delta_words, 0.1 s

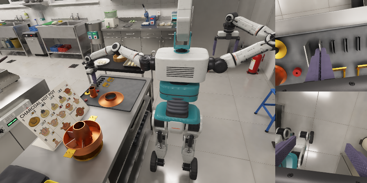R 613 530 1196, 0 100 0, 97 0 -25, 128. L -482 807 1375, 0 100 0, 30 0 95, 2. Base. Camera 859, -5 57 82, 100 8 0

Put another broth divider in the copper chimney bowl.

L right 1 up 20 near 1 close 2
